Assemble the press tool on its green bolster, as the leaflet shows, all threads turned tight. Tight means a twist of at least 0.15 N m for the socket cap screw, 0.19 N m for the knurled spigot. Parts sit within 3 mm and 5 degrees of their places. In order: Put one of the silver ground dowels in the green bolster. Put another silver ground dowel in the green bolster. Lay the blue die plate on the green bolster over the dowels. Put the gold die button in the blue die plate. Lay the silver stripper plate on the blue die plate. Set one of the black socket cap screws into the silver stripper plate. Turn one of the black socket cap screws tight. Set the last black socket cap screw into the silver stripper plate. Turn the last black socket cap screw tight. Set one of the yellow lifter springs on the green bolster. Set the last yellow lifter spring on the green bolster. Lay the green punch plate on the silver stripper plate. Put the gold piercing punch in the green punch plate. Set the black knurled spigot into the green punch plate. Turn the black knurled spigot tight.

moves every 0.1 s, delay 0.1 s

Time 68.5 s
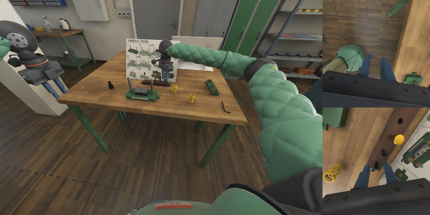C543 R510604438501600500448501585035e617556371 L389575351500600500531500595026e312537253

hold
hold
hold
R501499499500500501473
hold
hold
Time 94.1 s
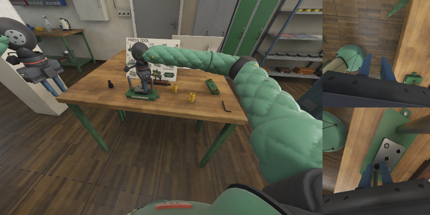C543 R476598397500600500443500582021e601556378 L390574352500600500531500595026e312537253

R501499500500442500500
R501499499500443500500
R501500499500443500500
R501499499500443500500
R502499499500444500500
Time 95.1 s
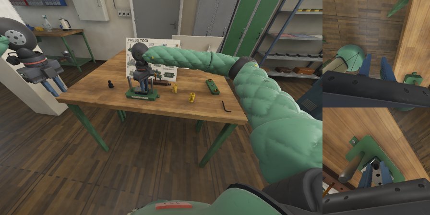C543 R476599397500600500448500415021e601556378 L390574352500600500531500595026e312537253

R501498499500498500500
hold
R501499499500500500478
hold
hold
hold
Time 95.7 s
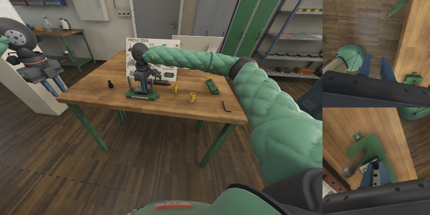C543 R476599397500600500460500408012e601556378 L390574352500600500531500595026e312537253

R501498499500504500500
R501498499500523500500
R501498499500543500500
R501498499500555500500e497501501
R501498499500556500500
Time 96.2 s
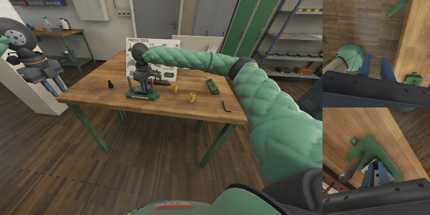C543 R476599397500600500434500425012e600557377 L390574352500600500531500595026e312537253

R501498499500556500500
R501498499500557500500
R501498499500556500500
R501498499501557500500e497501501
R501498499501558500500
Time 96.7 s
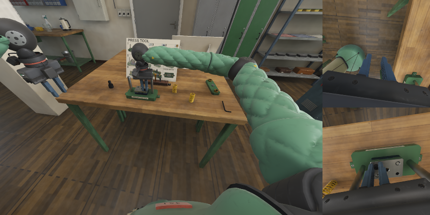C543 R476599397500600500401500515012e600557377 L390574352500600500531500595026e312537253

R501498499500557500500
R501498499500556501500e496502501
R501498499500556501500
R502498499500556500500
R502498499500557500500e497501501
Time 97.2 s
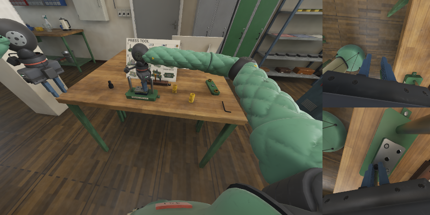C543 R476600397500600500460500592012e601557377 L390574352500600500531500595026e312537253

R501498499500557500500
R501498499500557500500
R501498499500557500500
R502498499500557500500
R502498499500556500500e497498501
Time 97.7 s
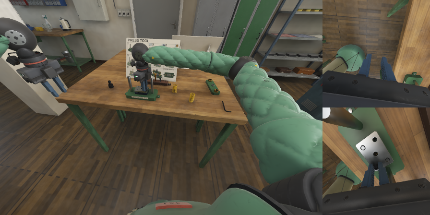C543 R476599397500600500557500582012e601556377 L390574352500600500531500595026e312537253

R502498499500557500500
R501498499500556500500
R501498499500557500500
R501498499500557500500
R501498499500556500500
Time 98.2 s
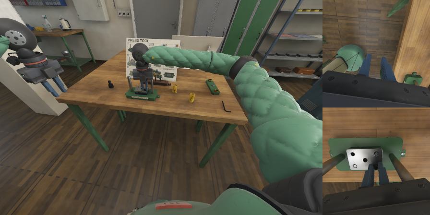C543 R476599397500600500600500495012e601555377 L390574352500600500531500595026e312537253

R501498499500556500500
R501498499500557500500e496498502
R501498499500557500500
R501498499500553500500
R501497499500534500500
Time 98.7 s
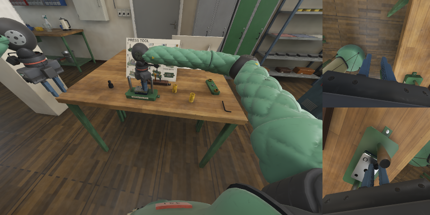C543 R476599397500600500549500413012e601554377 L390574352500600500531500595026e312537253

R501497499500513500500
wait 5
R501496499
hold
hold
R501496499500500500510
hold
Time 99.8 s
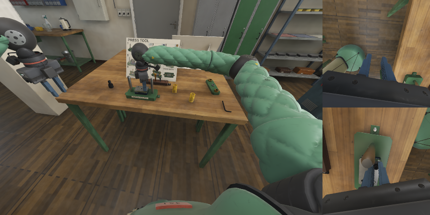C543 R476599397500600500521500402012e601554377 L390574351500600500531500595026e312537253

hold
hold
R501499499500488500500
R501499499500467500500
R501499499500451500500
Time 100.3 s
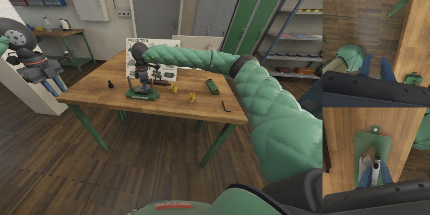C543 R476599397500600500527500404022e601554378 L390574352500600500531500595026e312537254

R501499499500444500500
R501498499500444500500
R501498499500443500500
R501498499500442500500e497501501
R501498499500444500500
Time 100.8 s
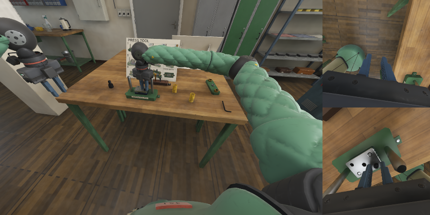C543 R476598397500600500594500466022e600555378 L390574352500600500531500595026e312537253

R502498499500443500500
R502499499500443500500
R501498500500443500500
R501498500500444500500
R501498499500443500500
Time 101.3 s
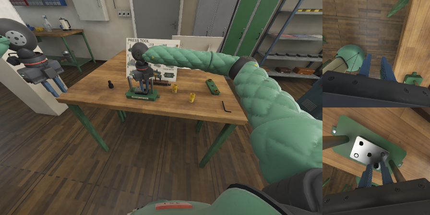C543 R476599397500600500579500561022e601556378 L390574352500600500531500595026e312537253

R501499499500444500500e497501501
R501499499500444500500
R501499499500442500500
R501498499500443500500
R501498499500443500500
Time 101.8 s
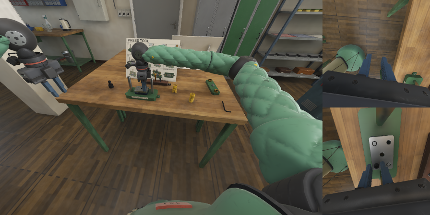C543 R476599397500600500490500600022e601556378 L390574352500600500531500595026e312537253

R501499499499442500500
R501499499499444500500
R501499499500444500500e497501501
R501499499500443500500
R501499499500443500500
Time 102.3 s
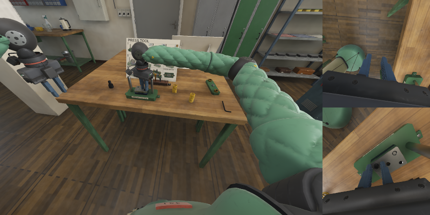C543 R476599397500600500411500545022e600556378 L390574352500600500531500595026e312537253

R501499500500444500500
R502499500500444500500
R502499499500444500500
R501499499500443500500e497501501
R501499499500443500500
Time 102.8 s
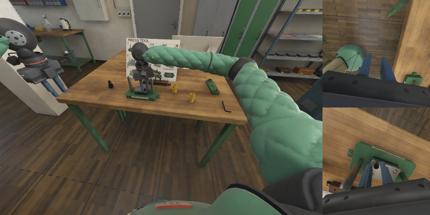C543 R476599397500600500414500448022e600557378 L390574352500600500531500595026e313537253

R501499499500455500500
R501499499500477500500
hold
hold
hold
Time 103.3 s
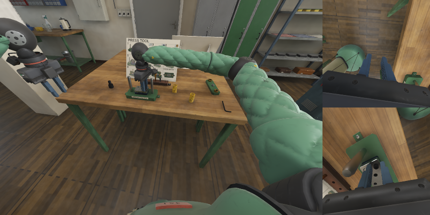C543 R476599397500600500460500408022e600557378 L390574352500600500531500595026e312537253

hold
hold
R501500499
hold
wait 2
R501499499500500500478
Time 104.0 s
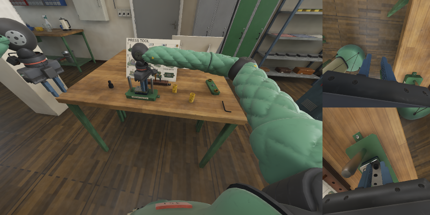C543 R476599397500600500460500409022e600557378 L390574352500600500531500595026e312537253

hold
hold
hold
R501499499500512501500
R501499499500533501500
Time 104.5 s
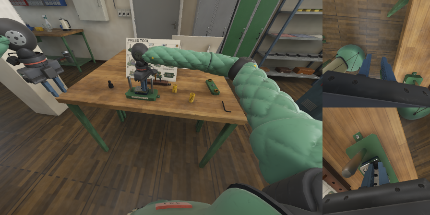C543 R476599397500600500459500409012e600557378 L390574352500600500531500595026e312537253

R501499499500550500500
R501499499500556500500e497501501
R501498499500557500500
R501498499500557500500
R501498499500557500500
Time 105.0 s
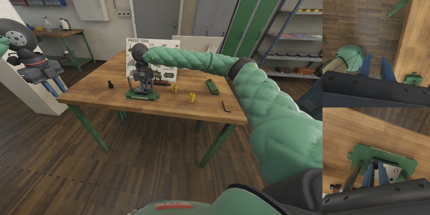C543 R476600397500600500403500475012e600557378 L390574352500600500531500595026e312537253

R501498499500557500500
R501498499500557500500e497501501
R501498499500558500500
R501498499500557500500
R501498499500557500500
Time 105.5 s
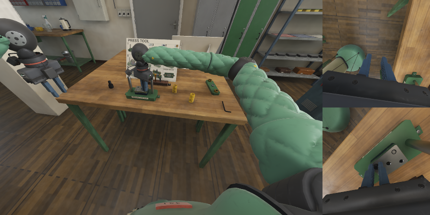C543 R476600397500600500427500569012e600557377 L390574352500600500531500595026e312537253

R501498499500557500500
R501498499501558500500e497501501
R501498499501557500500
R501498499500556500500
R501498499500557500500e498499501
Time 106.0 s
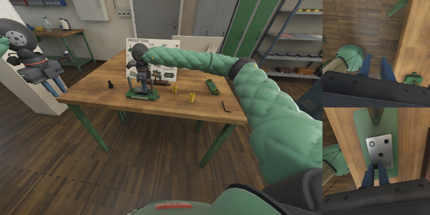C543 R476600397500600500520500598012e601557377 L390574352500600500531500595026e312537253

R501498499500557500500
R501498499500557500500
R501498499500557500500
R501498499500558500500
R501498499501557500500
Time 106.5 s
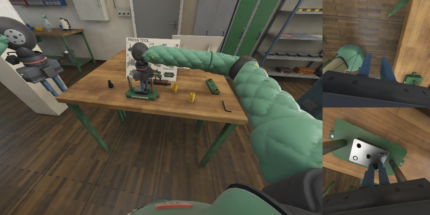C543 R476599397500600500593500536012e601555377 L390573352500600500531500595026e313537253

R501498499501557500500
R501498499500557500500
R501498499500557501500e496501501
R501498499500556500500
R501498499500557500500
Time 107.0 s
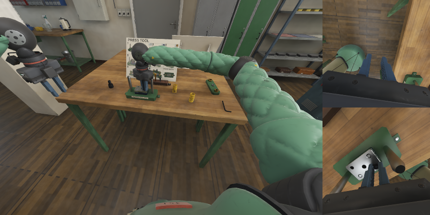C543 R476600397500600500580500440012e601556377 L390574352500600500531500595026e312537253

R501498499500557500500
R501498499500544500500
R501498499500524501500
hold
hold
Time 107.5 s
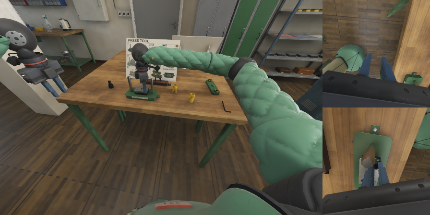C543 R476600397500600500521500402012e601557377 L390574352500600500531500595026e312537253

hold
R501498499500500500510
hold
hold
hold
R501498499500488500500e497500501
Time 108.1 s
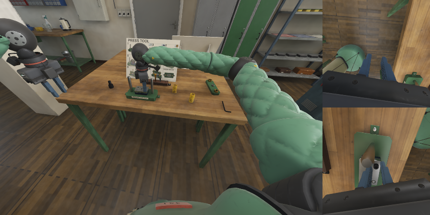C543 R476600397500600500521500402022e601557378 L390574352500600500531500595026e312537253

R501498499500466500500
R501498499500449500500
R502499499500444500500
R502498499500444500500
R501498499500443500500
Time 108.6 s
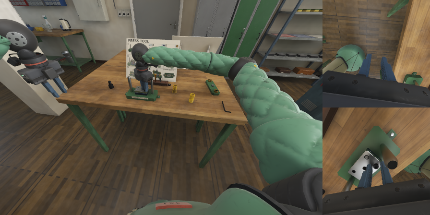C543 R477600397500600500579500439022e601557378 L390575352500600500531500595026e312537253

R501498499500444500500e497501501
R501498499500444500500
R501498499500443500500
R501499499500442500500
R501498500500444501500
